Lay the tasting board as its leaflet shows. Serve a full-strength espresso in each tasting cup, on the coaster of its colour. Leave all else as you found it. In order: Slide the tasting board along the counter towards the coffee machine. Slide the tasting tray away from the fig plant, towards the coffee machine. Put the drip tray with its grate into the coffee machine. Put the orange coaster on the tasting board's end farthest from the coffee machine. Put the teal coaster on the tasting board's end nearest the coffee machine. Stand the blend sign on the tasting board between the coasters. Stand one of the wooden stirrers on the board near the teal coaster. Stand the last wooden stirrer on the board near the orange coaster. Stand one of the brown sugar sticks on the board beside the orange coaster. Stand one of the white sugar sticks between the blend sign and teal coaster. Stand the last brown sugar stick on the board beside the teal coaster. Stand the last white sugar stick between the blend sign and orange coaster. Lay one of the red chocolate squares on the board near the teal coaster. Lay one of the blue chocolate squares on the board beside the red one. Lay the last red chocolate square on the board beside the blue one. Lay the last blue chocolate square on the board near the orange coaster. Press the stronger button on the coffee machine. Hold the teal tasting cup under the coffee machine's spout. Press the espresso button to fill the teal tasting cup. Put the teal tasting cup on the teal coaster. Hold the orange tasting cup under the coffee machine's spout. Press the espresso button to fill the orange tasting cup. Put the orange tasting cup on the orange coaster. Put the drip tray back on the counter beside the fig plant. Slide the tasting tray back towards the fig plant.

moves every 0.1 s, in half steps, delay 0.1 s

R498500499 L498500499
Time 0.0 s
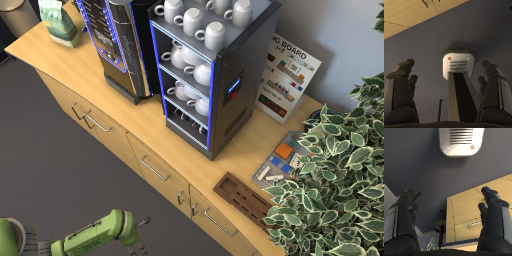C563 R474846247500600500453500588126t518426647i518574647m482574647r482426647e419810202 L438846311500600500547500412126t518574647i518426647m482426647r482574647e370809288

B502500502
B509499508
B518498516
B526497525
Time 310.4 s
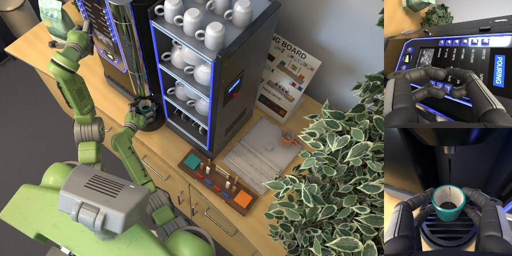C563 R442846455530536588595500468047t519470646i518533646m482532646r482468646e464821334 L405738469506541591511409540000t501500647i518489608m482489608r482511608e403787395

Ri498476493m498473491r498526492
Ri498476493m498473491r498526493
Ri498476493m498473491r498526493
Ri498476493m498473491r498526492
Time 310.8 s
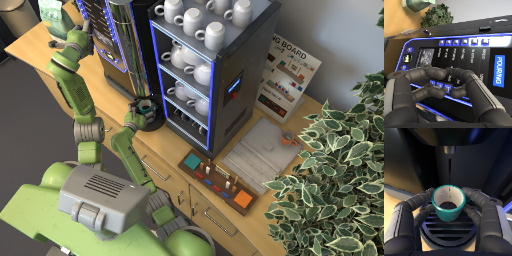C563 R442846455530536588595500468047t519470646i518533646m482532646r482468646e464821334 L405738469506541591511409540000t501500647i518489608m482489608r482511608e403787395

Ri498476493m498473491r498526492
Ri498476493m498473491r498526492
Ri498476493m498473492r498526493
Ri498476493m498473492r498526493
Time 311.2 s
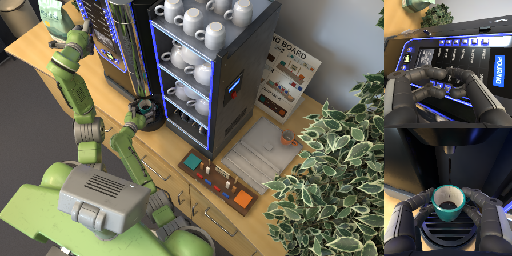C563 R442846455530536588595500468047t519470646i518533646m482532646r482468646e464821334 L405738469506541591511409540000t501500647i518489608m482489608r482511608e403787395

Ri498476493m498473491r498526492
Ri498476493m498473491r498526492
Ri498476493m498473491r498526492
Ri498476493m498473491r498526492
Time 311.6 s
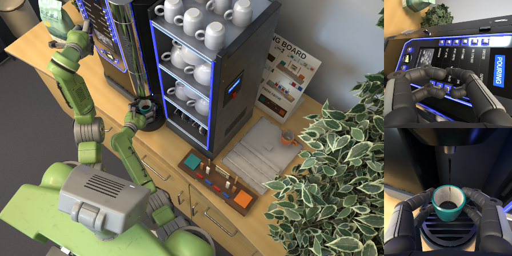C563 R442846455530536588595500468047t519470646i518533646m482532646r482468646e464821334 L405738469506541591511409540000t501500647i518489608m482489608r482511608e403787395

Ri498476493m498473491r498526492
Ri498476493m498473491r498526492
Ri498476493m498473491r498526492
Ri498476493m498473491r498526492
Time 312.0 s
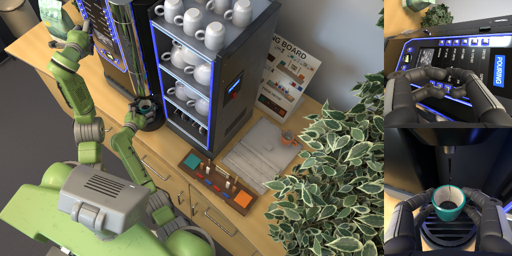C563 R442846455530536588595500468047t519470646i518533646m482532646r482468646e464821334 L405738469506541591511409540000t501500647i518489608m482489608r482511608e403787395

Ri498476493m498473491r498526492
Ri498476493m498473491r498526492
Ri498476493m498473491r498526492
Ri498476493m498473491r498526492
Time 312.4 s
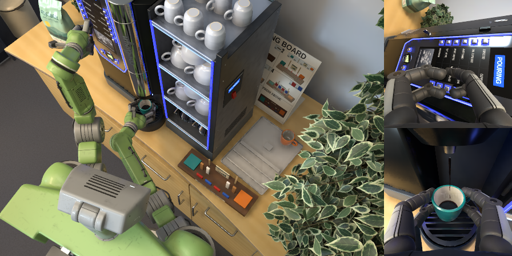C563 R442846455530536588595500468047t519470646i518533646m482532646r482468646e464821334 L405738469506541591511409540000t501500647i518489608m482489608r482511608e403787395

Ri498476493m498473491r498526492
Ri498476493m498473491r498526492
Ri498476493m498473491r498526492
Ri498476493m498473491r498526492
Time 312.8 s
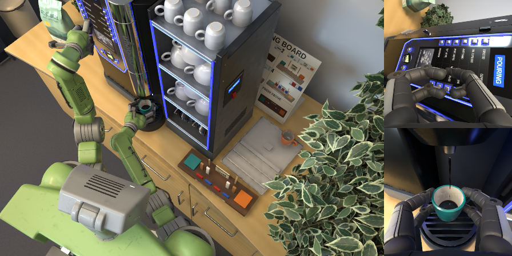C563 R442846455530536588595500468047t519470646i518533646m482532646r482468646e464821334 L405738469506541591511409540000t501500647i518489608m482489608r482511608e403787395

Ri498476493m498473491r498526492
Ri498476493m498473491r498526492
Ri498476493m498473491r498526492
Ri498476493m498473491r498526492
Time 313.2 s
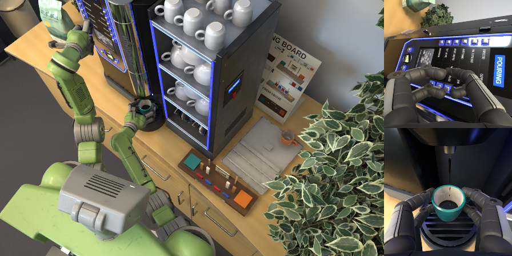C563 R442846455530536588595500468047t519470646i518533646m482532646r482468646e464821334 L405738469506541591511409540000t501500647i518489608m482489608r482511608e403787395

Ri498476493m498473491r498526492
Ri498476493m498473491r498526492
Ri498476493m498473491r498526492
Ri498476493m498473491r498526492
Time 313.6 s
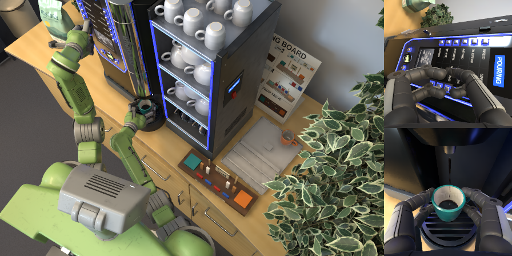C563 R442846455530536588595500468047t519470646i518533646m482532646r482468646e464821334 L405738469506541591511409540000t501500647i518489608m482489608r482511608e403787395

Ri498476493m498473491r498526492
Ri498476493m498473491r498526492
Ri498476493m498473491r498526492
Ri498476493m498473491r498526492
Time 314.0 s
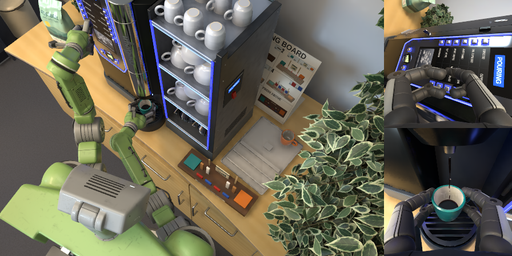C563 R442846455530536588595500468047t519470646i518533646m482532646r482468646e464821334 L405738469506541591511409540000t501500647i518489608m482489608r482511608e403787395

Ri498476493m498473491r498526492
Ri498476493m498473491r498526492
Ri498476493m498473491r498526492
Ri498476493m498473491r498526492
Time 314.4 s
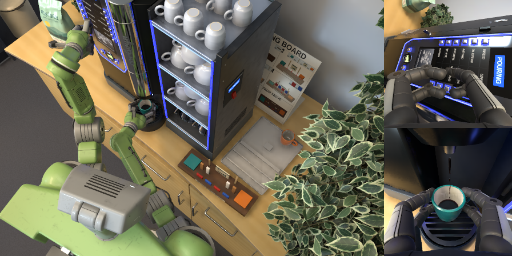C563 R442846455530536588595500468047t519470646i518533646m482532646r482468646e464821334 L405738469506541591511409540000t501500647i518489608m482489608r482511608e403787395

Ri498476493m498473491r498526492
Ri498476493m498473491r498526492
Ri498476493m498473491r498526492
Ri498476493m498473491r498526492
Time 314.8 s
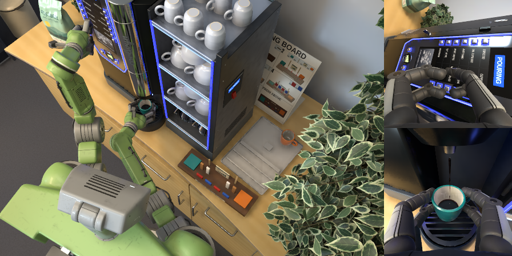C563 R442846455530536588595500468047t519470646i518533646m482532646r482468646e464821334 L405738469506541591511409540000t501500647i518489608m482489608r482511608e403787395

Ri498476493m498473491r498526492
Ri498476493m498473491r498526492
Ri498476493m498473491r498526492
Ri498476493m498473491r498526492
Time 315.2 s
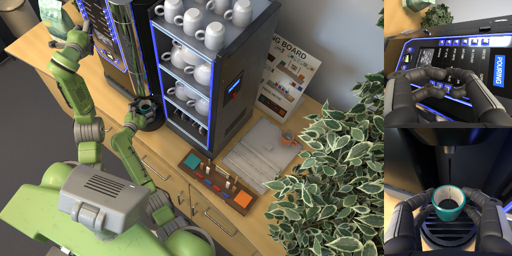C563 R442846455530536588595500468047t519470646i518533646m482532646r482468646e464821334 L405738469506541591511409540000t501500647i518489608m482489608r482511608e403787395

Ri498476493m498473491r498526492
Ri498476493m498473491r498526492
Ri498476493m498473491r498526492
Ri498476493m498473491r498526492
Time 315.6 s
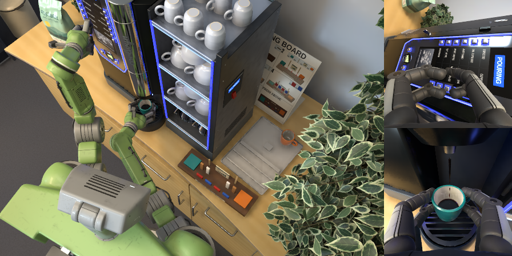C563 R442846455530536588595500468047t519470646i518533646m482532646r482468646e464821334 L405738469506541591511409540000t501500647i518489608m482489608r482511608e403787395

Ri498476493m498473491r498526492
Ri498476493m498473491r498526492
Ri498476493m498473491r498526492
Ri498476493m498473491r498526492
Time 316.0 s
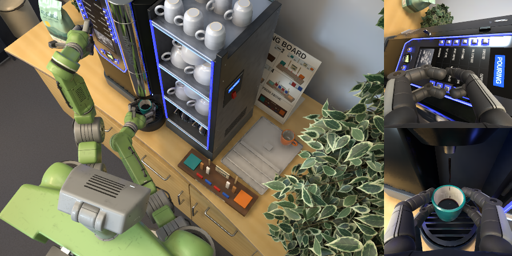C563 R442846455530536588595500468047t519470646i518533646m482532646r482468646e464821334 L405738469506541591511409540000t501500647i518489608m482489608r482511608e403787395

Ri498476493m498473491r498526492
Ri498476493m498473491r498526492
Ri498476493m498473491r498526492
Ri498476493m498473491r498526492
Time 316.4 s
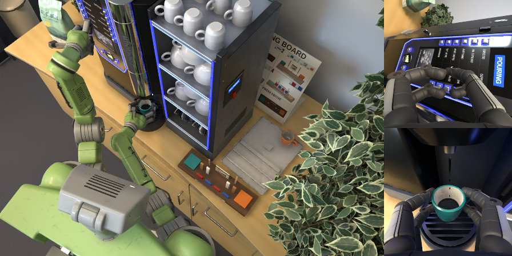C563 R442846455530536588595500468047t519470646i518533646m482532646r482468646e464821334 L405738469506541591511409540000t501500647i518489608m482489608r482511608e403787395

Ri498476493m498473491r498526492
Ri498476493m498473491r498526492
Ri498476493m498473491r498526492
Ri498476493m498473491r498526492
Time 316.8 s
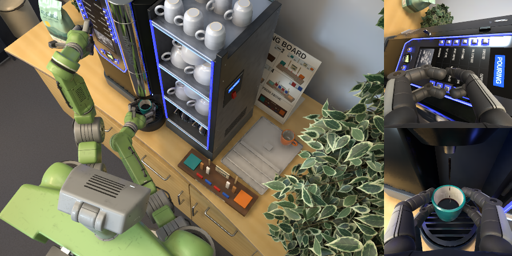C563 R442846455530536588595500468047t519470646i518533646m482532646r482468646e464821334 L405738469506541591511409540000t501500647i518489608m482489608r482511608e403787395

Ri498476493m498473491r498526492
Ri498476493m498473491r498526492
Ri498476493m498473491r498526492
Ri498476493m498473491r498526492
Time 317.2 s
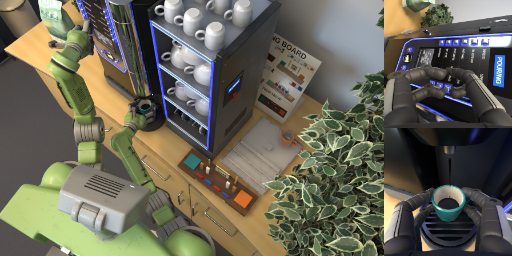C563 R442846455530536588595500468047t519470646i518533646m482532646r482468646e464821334 L405738469506541591511409540000t501500647i518489608m482489608r482511608e403787395

Ri498476493m498473491r498526492
Ri498476493m498473491r498526492
Ri498476493m498473491r498526492
Rt500518495i500474493m500472492r500527492
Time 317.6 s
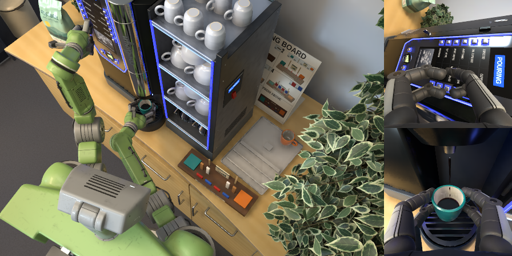C563 R442846455530536588595500468047t519470646i518533646m482532646r482468646e464821334 L405738469506541591511409540000t501500647i518489608m482489608r482511608e403787395

hold
hold
hold
hold
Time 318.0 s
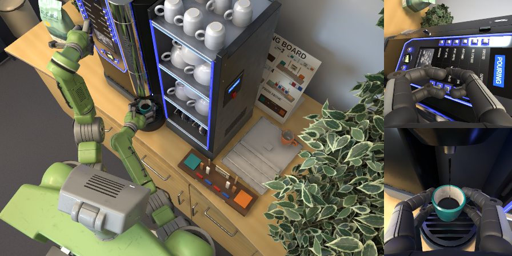C563 R442846455530536588595500468047t519471646i518533646m482533646r482468646e464821334 L405738469506541591511409540000t501500647i518489608m482489608r482511608e403787395

hold
hold
hold
hold
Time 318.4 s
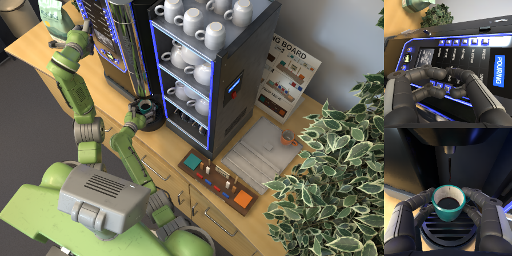C563 R442846455530536588595500468047t519471646i518533646m482533646r482468646e464821334 L405738469506541591511409540000t501500647i518489608m482489608r482511608e403787395

hold
hold
hold
hold
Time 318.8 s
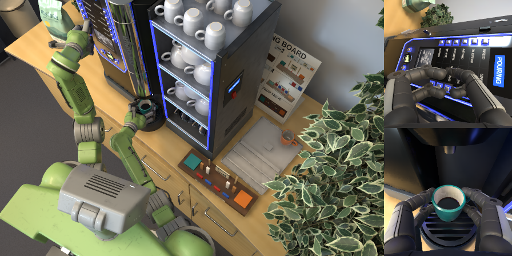C563 R442846455530536588595500468047t519471646i518533646m482533646r482468646e464821334 L405738469506541591511409540000t501500647i518489608m482489608r482511608e403787395

hold
hold
hold
hold
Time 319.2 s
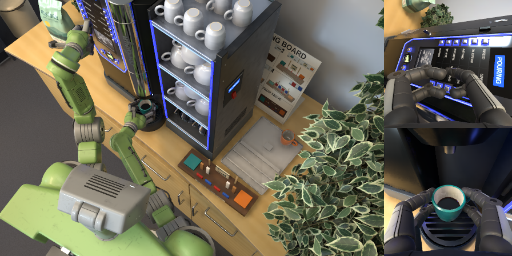C563 R442846455530536588595500468047t519471646i518533646m482533646r482468646e464821334 L405738469506541591511409540000t501500647i518489608m482489608r482511608e403787395

hold
hold
hold
hold
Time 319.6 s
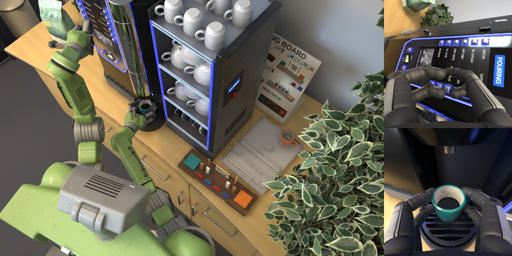C563 R442846455530536588595500468047t519471646i518533646m482533646r482468646e464821334 L405738469506541591511409540000t501500647i518489608m482489608r482511608e403787395

hold
hold
hold
hold
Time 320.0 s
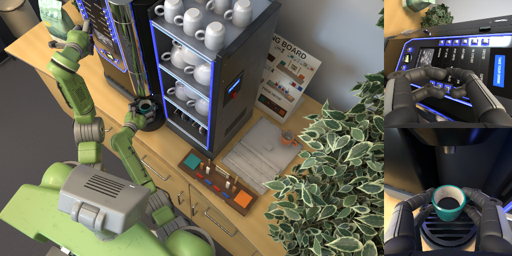C563 R442846455530536588595500468047t519471646i518533646m482533646r482468646e464821334 L405738469506541591511409540000t501500647i518489608m482489608r482511608e403787395

hold
R501496497499500498500
R499492496498500494500
R496486489500500494500
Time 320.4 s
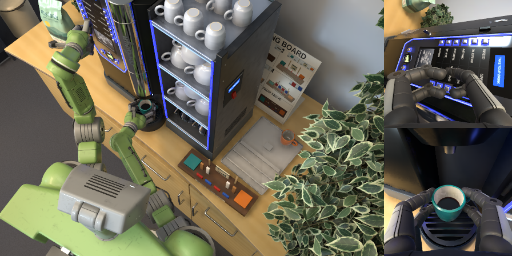C563 R442846455530537588595499468046t519471646i518533646m482533646r482468646e463820334 L405738469506541591511409540000t501500647i518489608m482489608r482511608e403787395

R492484478500500496500
R488488462
R485488450
R491490437502504499500
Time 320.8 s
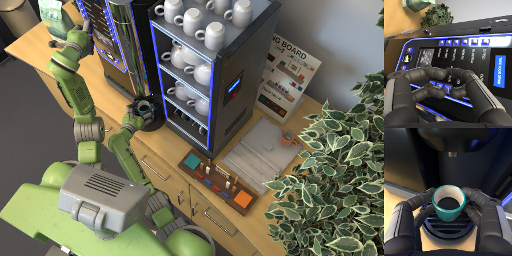C563 R439844448531536588595496468046t519471646i518533646m482533646r482468646e463824329 L405738469506541591511409540000t501500647i518489608m482489608r482511608e403787395

R502492431502508499500
R523494430500514500500
R543494433500520500500
R559496435500526500500
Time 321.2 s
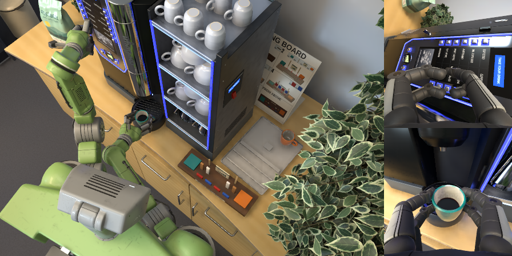C563 R442843436537536586592496462046t519471646i518533646m482533646r482468646e466830319 L405738469506541591511409540000t501500647i518489608m482489608r482511608e403787395

R566498437499528498500
R569498440499528498500
R567498441502530499500
R564498442502532499500
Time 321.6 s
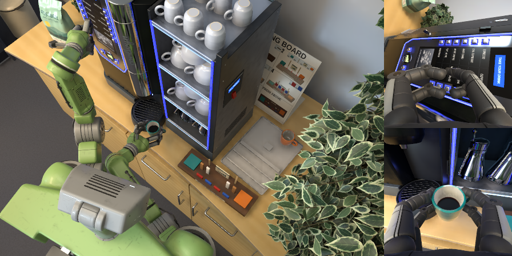C563 R457843422552536577584496446046t519471646i518533646m482533646r482468646e471834313 L405738469506541591511409540000t501500647i518489608m482489608r482511608e403787395

R559500446500532500500
R551502453499530498500
R542502459499530498500
R537506463500530500500
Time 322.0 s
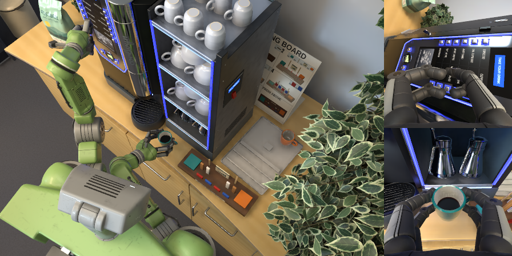C563 R470843410569536563568495427046t519471646i518533646m482533646r482468646e473834311 L405738469506541591511409540000t501500647i518489608m482489608r482511608e403787395

R533506468500530500500
R530506472500528500500
R527506470500528500500
R529506470499528498500
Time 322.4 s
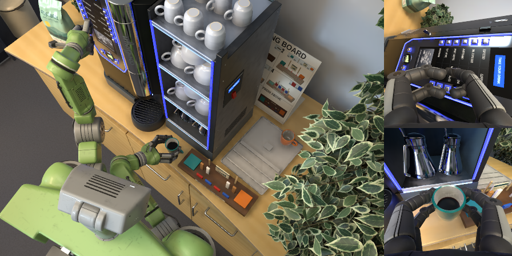C563 R476845404580536548553496415046t519471646i518533646m482533646r482468646e472833312 L405738469506541591511409540000t501500647i518489608m482489608r482511608e403787395

R528504472500528500500
R528504472500526500500
R526504473500524500500
R523506476500522500500
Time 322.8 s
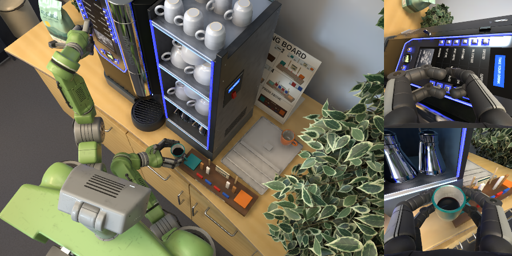C563 R482846398587536534538495408046t519471646i518533646m482533646r482468646e472832315 L405738469506541591511409540000t501500647i518489608m482489608r482511608e403787395

R520504480500518500500
R515502484500514500500
R510500488500512500500
R505498492
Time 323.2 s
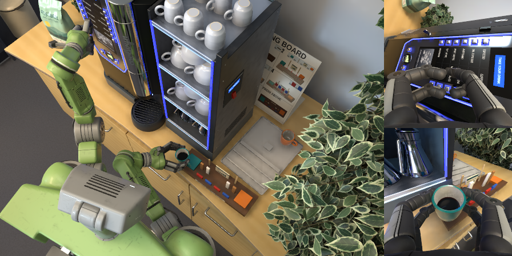C563 R486848394591536522525495403046t519471646i518533646m482533646r482468646e472831316 L405738469506541591511409540000t501500647i518489608m482489608r482511608e403787395

hold
hold
hold
R513504500
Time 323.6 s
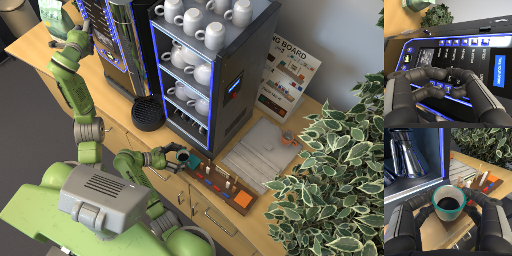C563 R486848394591536521524495403046t519471646i518533646m482533646r482468646e472831316 L405738469506541591511409540000t501500647i518489608m482489608r482511608e403787395

R524510502499502498500
R532514505
R534516504
R531516503502502499500
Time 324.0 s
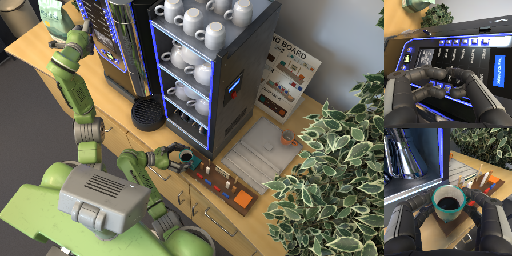C563 R491850395591536520523495403046t519471646i518533646m482533646r482468646e474832316 L405738469506541591511409540000t501500647i518489608m482489608r482511608e403787395

R522514502
R513512500
R506510498
hold
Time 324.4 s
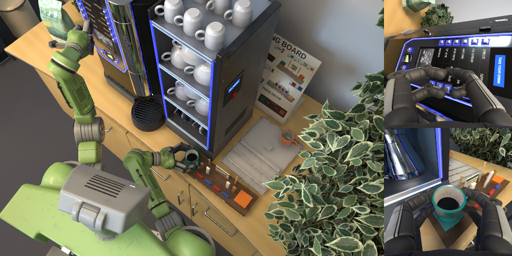C563 R495853396592535519522495403046t519471646i518533646m482533646r482468646e476833316 L405738469506541591511409540000t501500647i518489608m482489608r482511608e403787395

hold
hold
hold
Rt500514496i500477494m500475493r500524494
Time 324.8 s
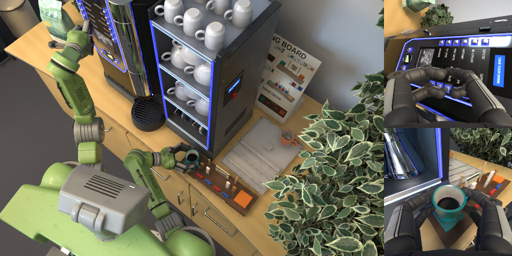C563 R495854396592535520523495403046t519471646i518533646m482533646r482469646e476833316 L405738469506541591511409540000t501500647i518489608m482489608r482511608e403787395

Rt500503499i500490498m500489498r500510498
Rt500490500i500505500m500505500r500494500
Rt500485500i500510500m500511500r500488500
Rt499485500i500512500m500512500r500487500
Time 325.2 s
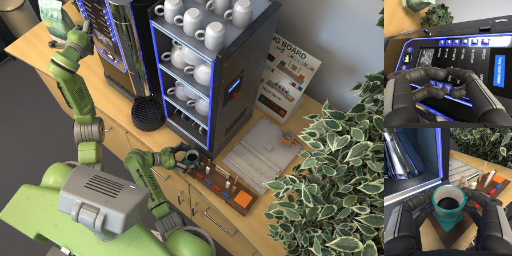C563 R495854396592535519523495403059t519462646i518538647m482537646r482464646e476833316 L405738469506541591511409540000t501500647i518489608m482489608r482511608e403787395

R499500496t500493500i500510500m500511500r500491500
Rt500499500i500507500m500504500r500497500
Rm500500501
R494494496i500502500m500498500
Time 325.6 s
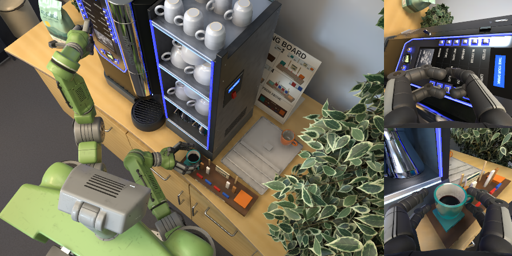C563 R495854396592535519523495403076t519456646i518547647m482546647r482455646e476833316 L405738469506541591511409540000t501500647i518489608m482489608r482511608e403787395

R480488493i500500499
R466478489i500497500
R455470487
R461454481501496502500i500497500
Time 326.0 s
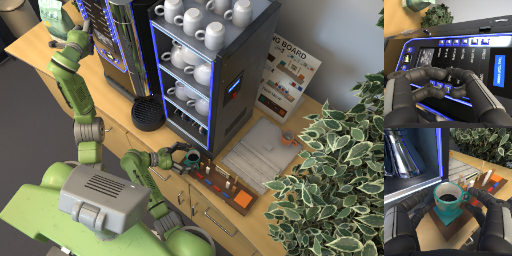C563 R490851395592535520523495403075t519456646i518546646m482544647r482455646e473831317 L405738469506541591511409540000t501500647i518489608m482489608r482511608e403787395

R484434474501492504500i500498500
R518428461501488504500
R549432448503484501500
R572444437503482501500
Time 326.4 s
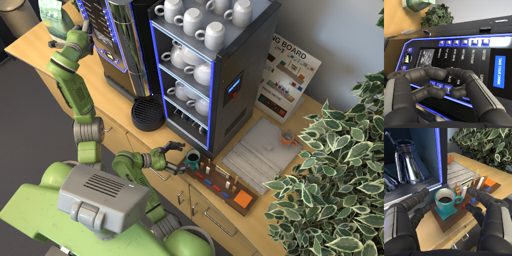C563 R488838389589537527531497405072t519456646i518544646m482544646r482455646e477833307 L405738469506541591511409540000t501500647i518489608m482489608r482511608e403787395

R584456434502482499500
R593464440502484499500
R599470452502484499500
R605478473502486499500
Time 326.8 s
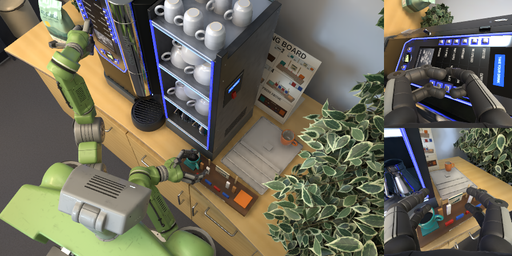C563 R507829376583538540544499410072t519456646i518544646m482544646r482455646e491837289 L405738469506541591511409540000t501500647i518489608m482489608r482511608e403787395

R609490495502492499500
R609500517502496499500
R605508535
R602512543500498500500
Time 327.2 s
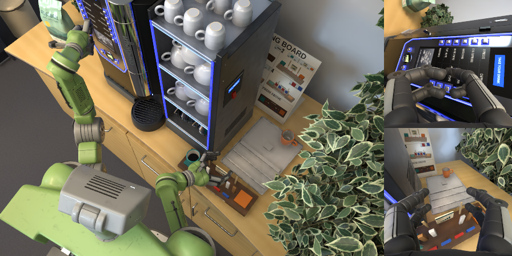C563 R532827379581538545549500413072t519456646i518544646m482544646r482455646e494839284 L405738469506541591511409540000t501500647i518489608m482489608r482511608e403787395

R600514546
R599516548501500502500
R598520551
R595526554502502499500
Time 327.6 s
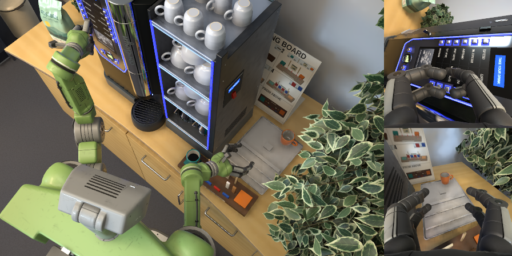C563 R551830389580540545549499413072t519456646i518544646m482544646r482455646e496839293 L405738469506541591511409540000t501500647i518489608m482489608r482511608e403787395

R589534556502504499500
R586540559501504502500
R581544562501504502500
R576546559500506500500
